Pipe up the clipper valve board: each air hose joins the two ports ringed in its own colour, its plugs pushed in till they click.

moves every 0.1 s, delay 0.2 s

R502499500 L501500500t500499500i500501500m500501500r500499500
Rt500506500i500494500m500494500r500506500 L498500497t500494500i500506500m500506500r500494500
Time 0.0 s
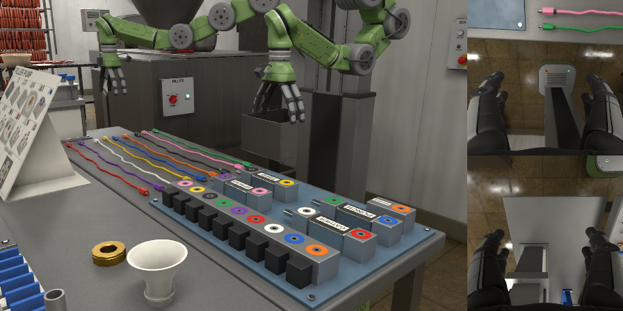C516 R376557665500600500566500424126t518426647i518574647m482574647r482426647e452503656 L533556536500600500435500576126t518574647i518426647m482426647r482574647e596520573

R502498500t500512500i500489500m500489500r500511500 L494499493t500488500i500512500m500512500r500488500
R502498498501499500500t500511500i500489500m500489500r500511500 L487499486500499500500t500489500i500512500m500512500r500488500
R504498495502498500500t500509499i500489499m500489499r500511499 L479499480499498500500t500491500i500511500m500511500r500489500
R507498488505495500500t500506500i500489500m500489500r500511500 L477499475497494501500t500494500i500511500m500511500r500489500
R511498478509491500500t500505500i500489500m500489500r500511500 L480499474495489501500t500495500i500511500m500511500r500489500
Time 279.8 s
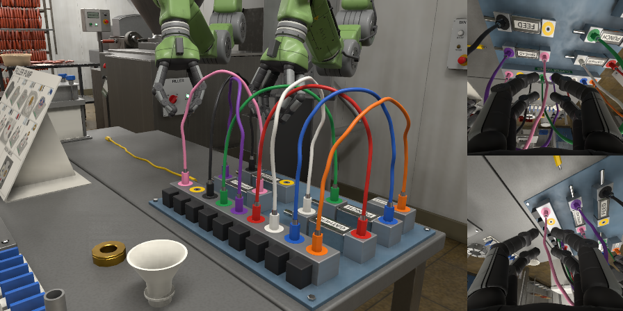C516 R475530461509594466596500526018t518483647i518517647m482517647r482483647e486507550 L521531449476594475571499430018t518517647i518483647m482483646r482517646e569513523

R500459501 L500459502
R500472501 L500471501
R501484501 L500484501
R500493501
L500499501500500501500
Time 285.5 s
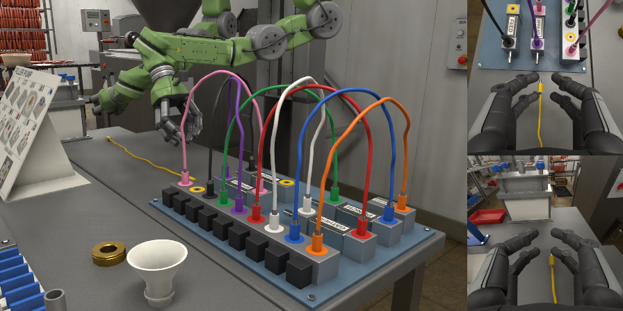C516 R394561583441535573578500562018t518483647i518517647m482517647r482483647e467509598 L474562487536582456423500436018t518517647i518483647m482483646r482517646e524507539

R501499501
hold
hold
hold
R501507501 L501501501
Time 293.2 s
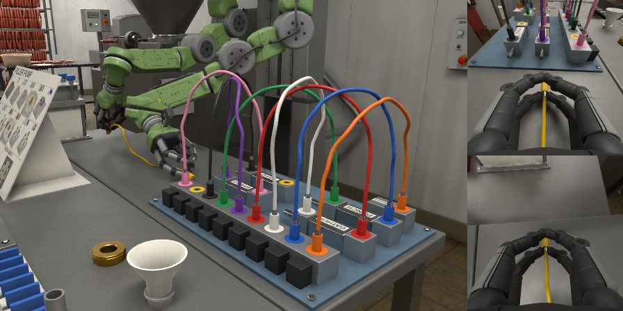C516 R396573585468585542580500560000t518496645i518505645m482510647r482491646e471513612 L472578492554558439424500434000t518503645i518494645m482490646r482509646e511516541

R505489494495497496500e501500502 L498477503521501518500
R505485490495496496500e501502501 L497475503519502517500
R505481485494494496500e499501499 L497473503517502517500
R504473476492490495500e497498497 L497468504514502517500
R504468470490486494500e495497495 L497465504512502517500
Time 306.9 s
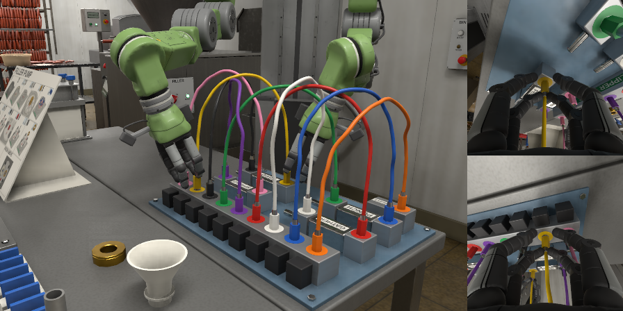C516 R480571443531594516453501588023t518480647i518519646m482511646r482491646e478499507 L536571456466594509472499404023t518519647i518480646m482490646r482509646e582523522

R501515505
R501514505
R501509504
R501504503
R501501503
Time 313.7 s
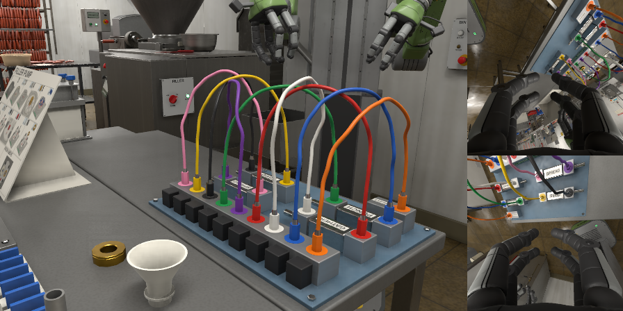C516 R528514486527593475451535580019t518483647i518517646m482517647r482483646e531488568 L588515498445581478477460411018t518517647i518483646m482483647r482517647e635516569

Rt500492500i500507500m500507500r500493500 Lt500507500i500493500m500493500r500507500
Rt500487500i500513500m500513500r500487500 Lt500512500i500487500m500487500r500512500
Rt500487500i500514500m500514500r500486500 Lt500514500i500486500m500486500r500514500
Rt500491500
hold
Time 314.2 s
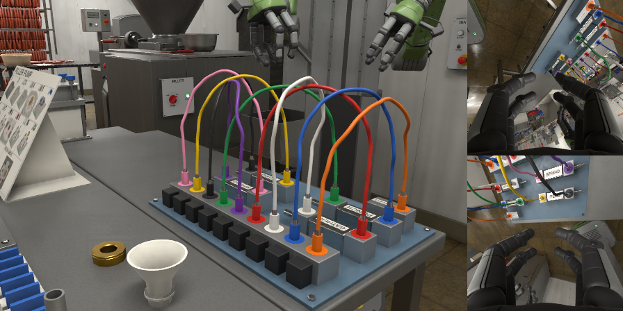C516 R528514486527593475451535580041t518471647i518528646m482528647r482472646e531488568 L588515498445581478477460411039t518528647i518473647m482473647r482527647e635516569

hold
hold
hold
hold
hold
hold
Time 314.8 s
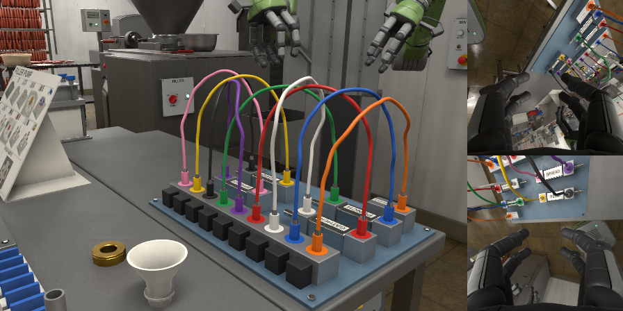C516 R527514486527593475451535580050t518467647i518533646m482533647r482467646e531488568 L588515498445581478477460411050t518533647i518467646m482467647r482533647e635516569

hold
hold
hold
hold
hold
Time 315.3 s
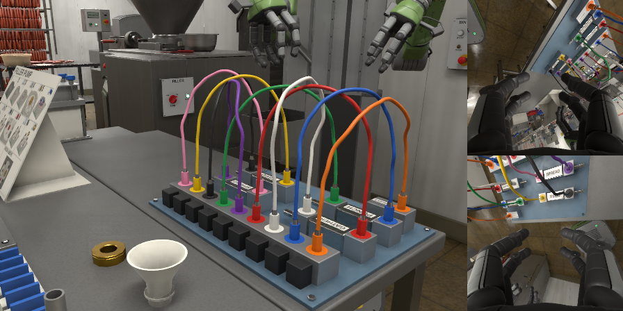C516 R527514486527593475451535580050t518467647i518533646m482533647r482467646e531488568 L588515498445581478477460411050t518533647i518467646m482467647r482533647e635516569

hold
hold
hold
hold
hold
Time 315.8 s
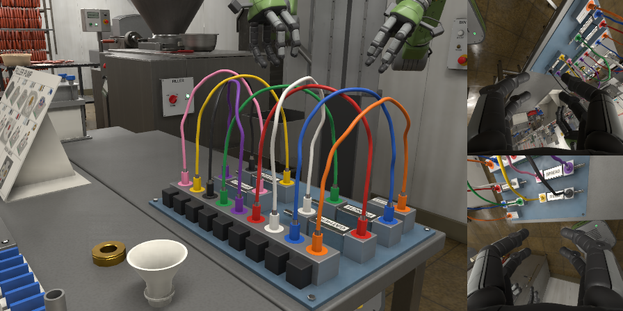C516 R527514486527593475451535580050t518467647i518533646m482533647r482467646e531488568 L588515498445581478477460411050t518533647i518467646m482467647r482533647e635516569

done
